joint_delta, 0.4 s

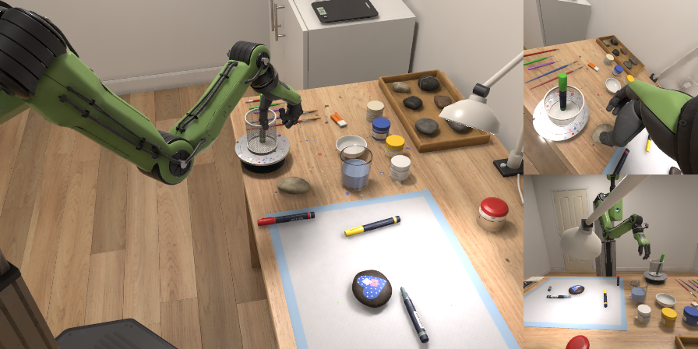R joints 26 10 87 -88 26, 586 -250 184, -14 11 -98, 88 -45 -17, 42, tips 15 18 124, 24 76 125, 6 76 125, -10 40 66. Torso joints 804. Camera -302 -896 980, 59 47 -66, 58 -81 -5

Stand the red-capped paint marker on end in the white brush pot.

R563530353385766499t500500500r500500499
